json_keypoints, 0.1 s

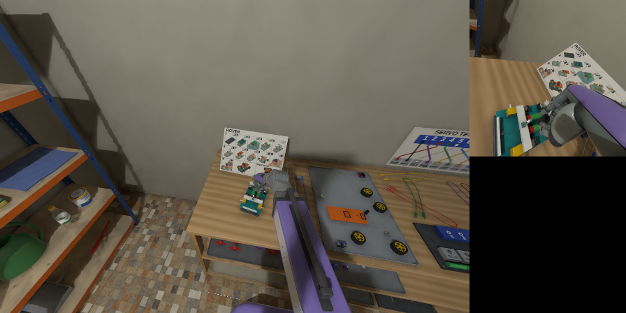R 629 162 957, 1 2 -100, 87 49 2, 7, tips 15 37 121, 24 61 122, 5 57 122, -8 28 65, -17 31 57. Base. Camera 39 186 1680, 75 13 -65, 17 -99 0
{"arm": {"points": [628.0, 159.4, 1077.3, 617.8, 155.8, 957.1, 641.1, 168.9, 957.7], "thumb": [15.2, 37.1, 121.5], "index": [23.7, 60.9, 122.4], "middle": [5.5, 56.7, 122.3], "ring": [-8.1, 28.3, 65.0], "little": [-16.9, 30.6, 56.7]}, "base": [0.0, 0.0, 0.000]}

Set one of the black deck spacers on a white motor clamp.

{"arm": {"points": [628.7, 172.8, 1065.4, 621.3, 171.5, 945.2, 638.4, 181.9, 945.7], "thumb": [15.6, 48.3, 117.8], "index": [22.4, 54.6, 120.5], "middle": [6.1, 50.7, 119.3], "ring": [-8.2, 28.5, 63.2], "little": [-16.4, 30.5, 57.5]}, "base": [-0.2, 0.2, 0.000]}
